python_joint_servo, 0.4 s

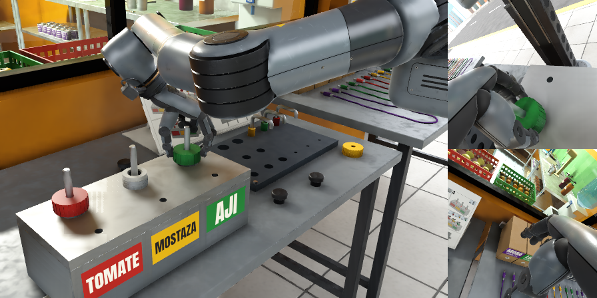R joints 12 79 31 132 74 -113 57, 434 -395 466, -1 0 -100, 90 -43 -1, 96, tips 17 -13 122, 29 106 123, 6 107 125, -18 107 121. L joints 41 71 -43 101 117 -95 -99, 462 273 150, -1 -3 -100, 70 71 -3, 47, tips 17 -14 124, 26 -78 125, 6 -77 124, -13 -42 57. Torso joints 691. Base. Camera -67 907 543, 51 -74 -43, -82 -58 3
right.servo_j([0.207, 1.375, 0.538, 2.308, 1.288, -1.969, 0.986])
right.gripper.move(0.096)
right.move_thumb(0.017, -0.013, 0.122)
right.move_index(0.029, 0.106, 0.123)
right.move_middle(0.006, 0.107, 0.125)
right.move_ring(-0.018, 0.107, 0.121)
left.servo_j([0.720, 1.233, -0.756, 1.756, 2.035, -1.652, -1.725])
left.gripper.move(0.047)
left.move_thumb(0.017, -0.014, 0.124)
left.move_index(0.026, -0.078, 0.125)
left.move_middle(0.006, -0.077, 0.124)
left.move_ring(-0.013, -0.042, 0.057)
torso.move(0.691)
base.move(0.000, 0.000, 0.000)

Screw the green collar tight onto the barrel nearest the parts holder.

right.servo_j([0.205, 1.372, 0.543, 2.310, 1.289, -1.972, 0.986])
left.servo_j([0.787, 1.151, -0.806, 1.730, 1.958, -1.829, -1.927])
left.gripper.move(0.033)
left.move_thumb(0.020, -0.047, 0.115)
left.move_index(0.026, -0.062, 0.122)
left.move_middle(0.006, -0.063, 0.120)
left.move_ring(-0.013, -0.043, 0.057)
